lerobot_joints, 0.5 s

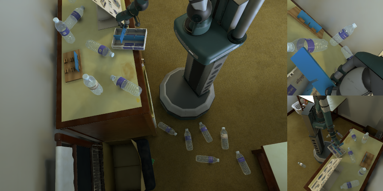R joints 47 17 143 -24 -10, 355 -305 1094, 1 -16 -99, 77 -63 11, 0, tips 16 39 125, 21 54 125, 4 53 125. Torso joints 815. Base. Camera 558 507 2001, -8 -36 -93, -86 49 -12
{"j1.pos": 47.1, "j2.pos": 17.4, "j3.pos": 143.3, "j4.pos": -24.3, "j5.pos": -9.9, "grip.pos": 0, "thumb_x.pos": 15.7, "thumb_y.pos": 39.0, "thumb_z.pos": 124.5, "index_x.pos": 21.4, "index_y.pos": 53.5, "index_z.pos": 125.1, "middle_x.pos": 4.0, "middle_y.pos": 53.0, "middle_z.pos": 125.4, "t1.pos": 815.4, "forward.pos": 0.0, "left.pos": 0.0, "turn_left.pos": 0.0}

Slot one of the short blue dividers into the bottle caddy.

{"j1.pos": 46.8, "j2.pos": 17.7, "j3.pos": 143.0, "j4.pos": -24.2, "j5.pos": -9.7, "grip.pos": 0, "thumb_x.pos": 16.4, "thumb_y.pos": 50.9, "thumb_z.pos": 120.4, "index_x.pos": 20.4, "index_y.pos": 47.8, "index_z.pos": 122.5, "middle_x.pos": 4.2, "middle_y.pos": 48.5, "middle_z.pos": 123.8, "t1.pos": 815.4, "forward.pos": -58.4, "left.pos": 0.0, "turn_left.pos": 0.0}
